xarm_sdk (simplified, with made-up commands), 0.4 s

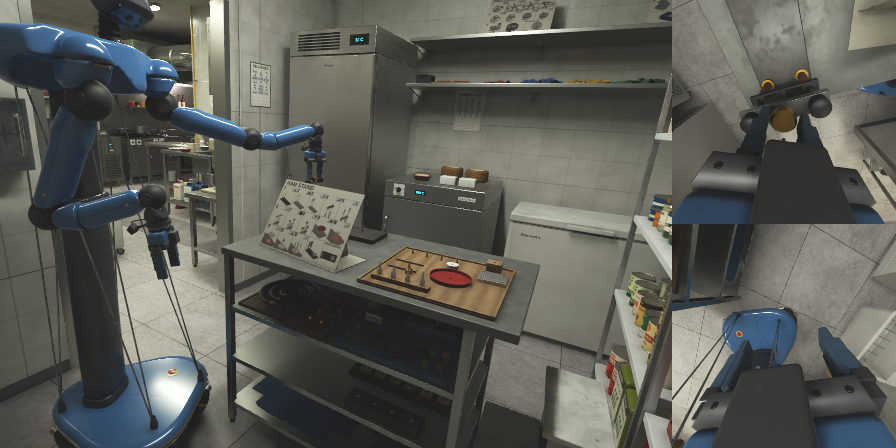R 269 -215 918, 15 0 -99, 8 -100 1, 94. L 648 555 1109, 0 0 -100, -84 -54 0, 42. Base. Camera 778 -1300 1383, -1 96 -26, 100 2 5
right.set_servo_cartesian([268.7, -215.2, 918.3, 179.4, -8.6, 4.4])
right.set_gripper_position(850)
left.set_servo_cartesian([648.0, 554.9, 1109.5, -179.9, -0.2, -57.3])
left.set_gripper_position(379)
base.move(0.0, 0.0, 0.0)

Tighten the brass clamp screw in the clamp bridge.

right.set_servo_cartesian([268.6, -215.1, 918.4, 179.4, -8.6, 4.4])
left.set_servo_cartesian([647.9, 555.0, 1109.0, -180.3, -0.3, -5.8])
